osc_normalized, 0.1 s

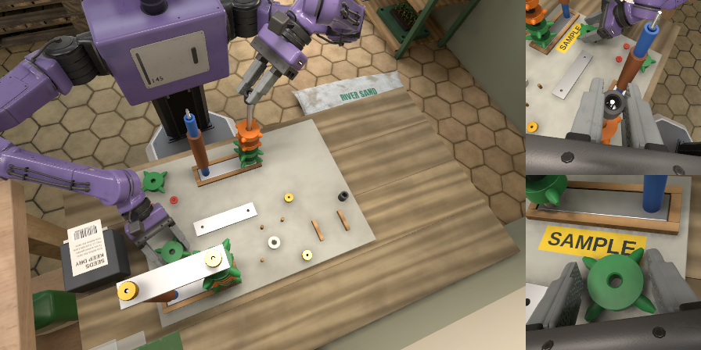R 606 -185 37, 74 20 -64, 27 -96 0, 66. L 435 94 320, 22 -74 -64, -96 -28 0, 22. Base. Camera 785 -66 786, -34 22 -91, 42 91 6

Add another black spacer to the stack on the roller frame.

[0.000, 0.000, 0.000, 0.000, 0.000, 0.000, -0.40, 0.001, 0.000, -0.058, 0.000, 0.000, 0.000, 1.00, 0.000, 0.000, 0.000]
